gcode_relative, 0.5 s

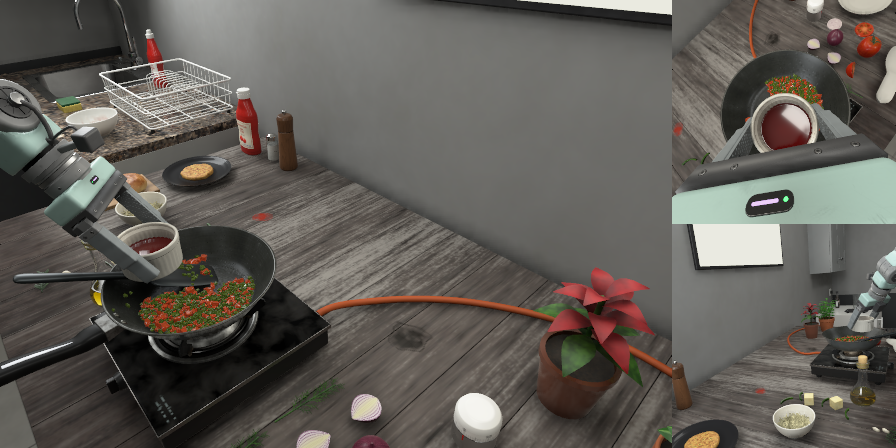R 693 339 216, 45 -35 -82, -62 -78 0, 89. Base. Camera 546 -240 608, 54 63 -55, 75 -66 -2

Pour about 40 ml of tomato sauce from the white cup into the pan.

G91 G1 X0.0 Y0.0 Z0.0 A0.0 B0.0 C0.0 S75.0
M100 (base) -1.9 -1.3 0.0
